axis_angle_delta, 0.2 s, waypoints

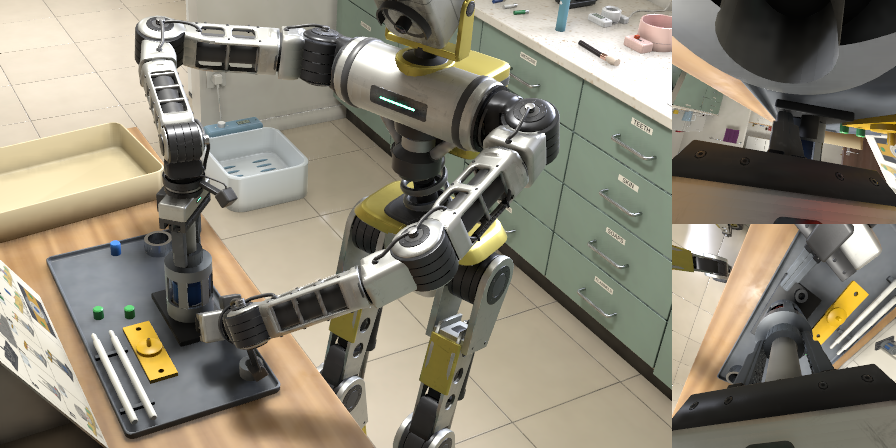R 430 -190 984, 0 1 -100, 91 41 0, 49. L 425 -117 871, -41 -72 -56, 87 -50 1, 0. Camera 1332 833 1909, -66 -52 -54, -64 77 4

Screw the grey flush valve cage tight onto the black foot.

right position: 0.1 -0.1 -0.1; rotation: 0.00 0.00 -1.00 25.0; gripper: 4.1
left position: 0.0 0.2 -0.6; rotation: 0.98 -0.18 0.01 0.8
